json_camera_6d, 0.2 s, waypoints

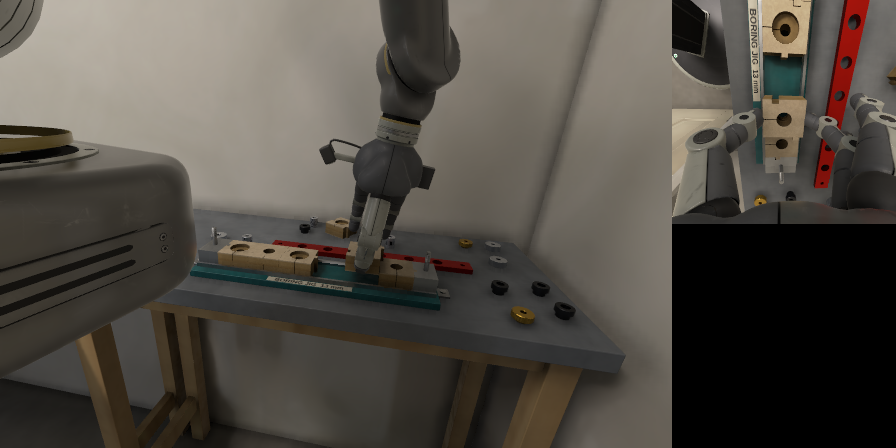R 49 40 498, -20 89 41, 18 -37 91, 49, tips 0 -38 175, 30 95 176, 0 35 177, -30 95 176. Base. Camera 268, 5 -94 -33
{"arm": {"position": [0.049, 0.040, 0.498], "rotation": [-0.964, -0.253, 0.088, 0.181, -0.373, 0.910], "gripper": 0.049, "thumb": [0.000, -0.038, 0.175], "index": [0.030, 0.095, 0.176], "middle": [0.000, 0.035, 0.177], "ring": [-0.030, 0.095, 0.176]}, "base": [0.000, 0.000, 0.000]}

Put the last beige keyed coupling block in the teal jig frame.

{"arm": {"position": [0.049, 0.054, 0.503], "rotation": [-0.966, -0.242, 0.092, 0.180, -0.372, 0.911], "gripper": 0.034, "thumb": [0.000, -0.012, 0.168], "index": [0.030, 0.094, 0.176], "middle": [0.000, -0.002, 0.164], "ring": [-0.030, 0.095, 0.176]}, "base": [0.000, 0.000, 0.000]}
